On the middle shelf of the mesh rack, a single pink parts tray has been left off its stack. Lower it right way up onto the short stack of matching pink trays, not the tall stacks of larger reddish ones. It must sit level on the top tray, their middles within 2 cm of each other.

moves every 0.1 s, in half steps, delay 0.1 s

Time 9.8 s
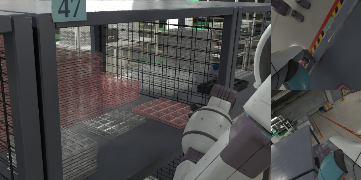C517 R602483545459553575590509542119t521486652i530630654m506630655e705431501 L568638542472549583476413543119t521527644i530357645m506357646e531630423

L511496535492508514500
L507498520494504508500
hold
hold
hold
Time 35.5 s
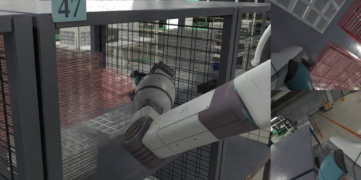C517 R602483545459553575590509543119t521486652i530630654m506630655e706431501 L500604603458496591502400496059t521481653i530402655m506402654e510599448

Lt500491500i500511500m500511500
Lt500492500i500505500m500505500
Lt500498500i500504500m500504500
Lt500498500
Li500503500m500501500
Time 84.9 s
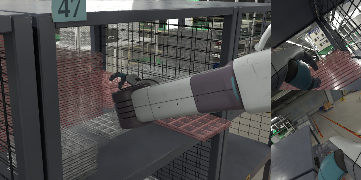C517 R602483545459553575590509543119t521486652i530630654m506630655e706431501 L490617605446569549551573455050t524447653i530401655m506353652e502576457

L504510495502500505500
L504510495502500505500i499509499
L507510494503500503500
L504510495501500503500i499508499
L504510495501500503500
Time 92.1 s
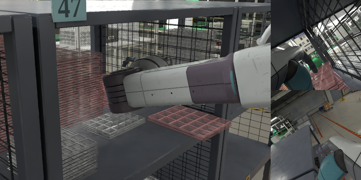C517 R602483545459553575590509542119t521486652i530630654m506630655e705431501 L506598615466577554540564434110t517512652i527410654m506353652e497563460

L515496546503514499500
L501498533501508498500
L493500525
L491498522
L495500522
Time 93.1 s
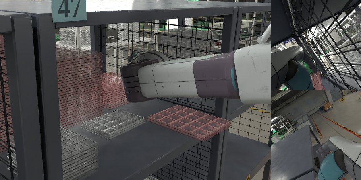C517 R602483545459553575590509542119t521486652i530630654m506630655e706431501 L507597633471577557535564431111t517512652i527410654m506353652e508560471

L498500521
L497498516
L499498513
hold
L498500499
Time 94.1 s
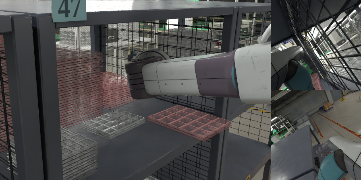C517 R602483545459553575590509543119t521486652i530630654m506630655e706431501 L508596634471577557535564432111t517512652i527410654m506353652e510559473

hold
hold
L505500483506510501500t505495501i503501500m500519502
L510500461511518500500t505492501i503502500m500522502
L513504438513526501500t504489501m500522502e430530424
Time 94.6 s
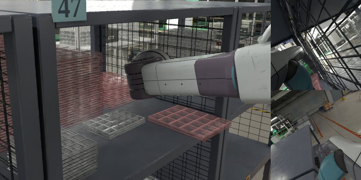C517 R602483545459553574590510543119t521486652i530630654m506630655e706431501 L509596632473575560532566432102t519509653i528410654m506363653e505562467

L524500423517530501500t501490500m500512500e427534412
L534502410517532501500t500489500m500509500
L544504403517532505500t500489500m500509500
L546502402518530508500t500489500m500510500e455564398
L547504400518526510500t500489500m500510500
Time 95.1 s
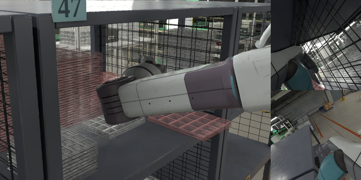C517 R602483545459553574590510543119t521486652i530630654m506630655e706431501 L520596608489563577509578438071t521490653i530411654m506386654e488574442

L544502401518522514500t500489500m500511500
L543504399519520517500t500489500m500511500e490574402
L543504399519516521500t500490500m500511500e498572403
L541504398520512524500t500492500m500511500e505572402
L540506397520510528500t500498500m500511500e510568404
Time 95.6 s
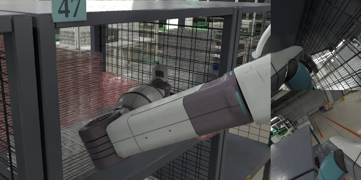C517 R602483545459553574590510543119t521486652i530630654m506630655e706431501 L532596582492548587486586451047t521475653i530411654m506403654e485592417

L540506397520508530500t500498500m500504500e512560405
L541508398519504532500m500504500e513552410
L544508401519502536500t500498500i500502500m500499500e513542414
L548512403518500538500t501491498i500506499m500503499e510530420
L552514405518500540500t500499500i501500500m500502500e508520425
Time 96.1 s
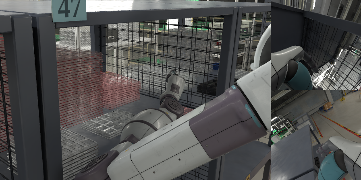C517 R602483545459553574590510543119t521486652i530630654m506630655e706431501 L541596558484531594460585465041t522472653i530412654m506409654e487603394

L555520406517498542500t500496499i500501500m500502500e506518431
L558522410516496544500t499504501i500497501m500501501e508514436
L562528411516492548500e514516443
L562532416517488553500e518520447
L562540420518484555500e529532452
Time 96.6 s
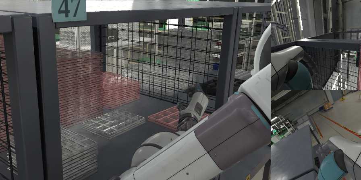C517 R602483545459553575590509543119t521486652i530630654m506630655e706431501 L557602531470504595427563474039t521472653i530412655m506412655e490608377

L561540428517478557500e539538456
L560542436512474558500e549546462
L558540446508472558500
L556540455504470556500
L556538461502468555500
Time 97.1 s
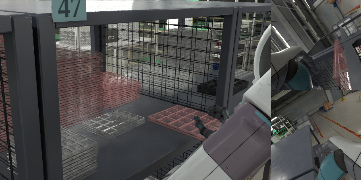C517 R602483545459553575590509543119t521486652i530630654m506630655e706431501 L571610516455476586412527462040t521472653i530412655m506412655e504620367

L554538466497466553500
L551534472491464553500e586554476
L548530479485466550500e585548484
L545528487480468548500e584544492
L542526494473468547500e579540503
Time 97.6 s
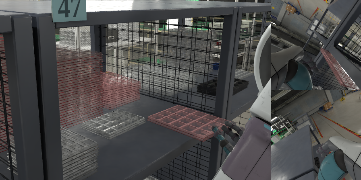C517 R602483545459553575590509543119t521486652i530630654m506630655e706431501 L584618508448457574425481436040t521472653i530412655m506412655e526634361

L537522501469470548500e571536517
L529518508464474548500e562532529
L522518514461476546500e554528541
L517516520458478543500e546524555
L510516528454482541500
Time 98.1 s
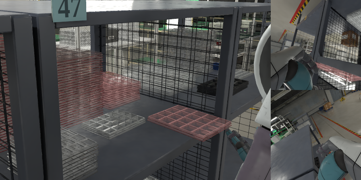C517 R602483545459553575590509543119t521486652i530630654m506630655e706431501 L593624510450458575464431437040t521472653i530412655m506412655e541642370

L503512534449486537500
L498510536446488534500
L495506537449490528500e534508582
L492504534451494523500e530504582
L491500531458496517500e526502572
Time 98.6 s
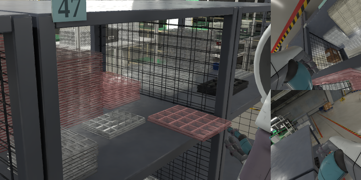C517 R602483545459553575590509542119t521486652i530630654m506630655e705431501 L593628519453480586494403474040t521472653i530412655m506412655e550645389

L494498524464498513500
L497496518473500508500
L497496512481500505500
L499498506488500502500
hold
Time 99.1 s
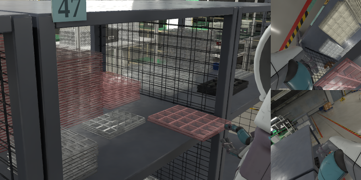C517 R602483545459553575590509543119t521486652i530630654m506630655e706431501 L592629523455496589502400496040t521472653i530412655m506412655e554644399

hold
hold
L490498509
L479498519
L471498527
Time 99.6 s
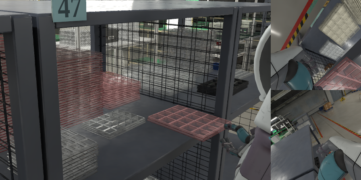C517 R602483545459553575590509543119t521486652i530630654m506630655e706431501 L591629524455497589502400497040t521472653i530412655m506412655e553644401

L469500528
L472500525
L479500519
L488498512
L492498508
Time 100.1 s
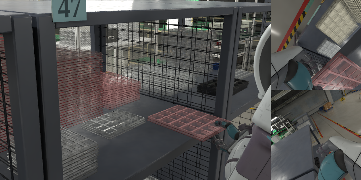C517 R602483545459553575590509543119t521486652i530630654m506630655e706431501 L584629531455497589502400497040t521472653i530412655m506412655e549643403

hold
hold
hold
L503500497t500496500i500504500m500504500
L505500493t500494500i500506500m500505500
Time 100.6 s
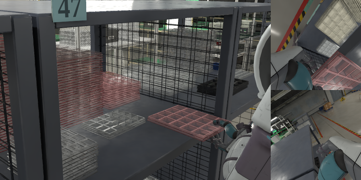C517 R602483545459553575590509543119t521486652i530630654m506630655e706431501 L583628531455497589502400497038t521471653i530413655m506413655e549642404

L504500495i500506500m500505500
Lt500495500i500506500m500505500
Lt500496500i500506500m500505500
Lt500496500i500506500m500505500
Lt500496500i500506500m500505500
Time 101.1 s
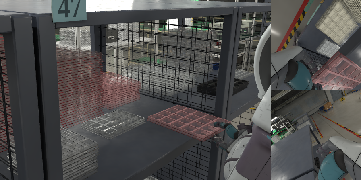C517 R602483545459553575590509543119t521486652i530630654m506630655e706431501 L584628530455497589502400497020t521463653i530424655m506422655e550643403

Lt500496500i500506500m500505500
Lt500495500i500501500m500505500
Lt500501500m500506500
Lt500493498i500507498m500502499
Lt502480494i500516495m500506497
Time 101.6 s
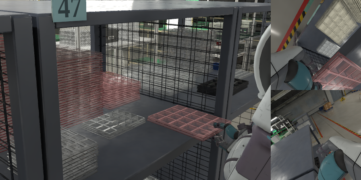C517 R602483545459553575590509543119t521486652i530630654m506630655e706431501 L584628530455497589502400497016t521463654i530426655m506426655e550643403

Lt504467488i499522492m501509495
Lt504464485i499524490m501511494
Lt504464486m501511495
L500488500t504465486i500525490
L500474500
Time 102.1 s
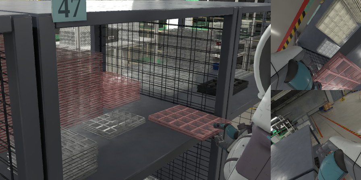C517 R602483545459553575590509543119t521486652i530630654m506630655e706431501 L584628530455497589501400497013t522460653i532428655m506426654e550643404

L500454500i497524490
L497440503
L493440506
L492452508
L495472507
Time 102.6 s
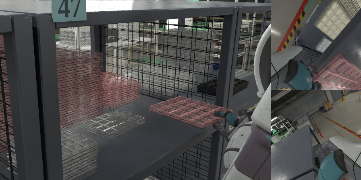C517 R602483545459553575590509543119t521486652i530630654m506630655e706431501 L583613532455497589501400498013t520461653i527428655m506428654e550641411

hold
hold
hold
L491484505501498503500
L484466513503498503500
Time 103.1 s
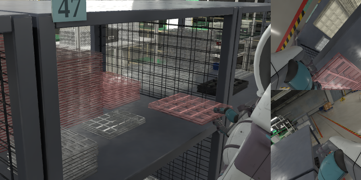C517 R602483545459553575590509543119t521486652i530630654m506630655e706431501 L582612532454497589502400498013t520461653i527428655m506428654e550641412

L472450525502500505500
L460444533
L446442544502500505500
L439448552
L432456558503498503500
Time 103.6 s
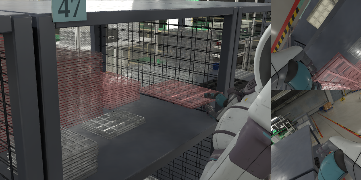C517 R602483545459553575590509543119t521486652i530630654m506630655e706431501 L568597544454494589506400496013t520461653i527428655m506428654e544635424

L429462559e470472535
L436474553500500504500e473476528
L446482544
L459492535
L470494524502500501500
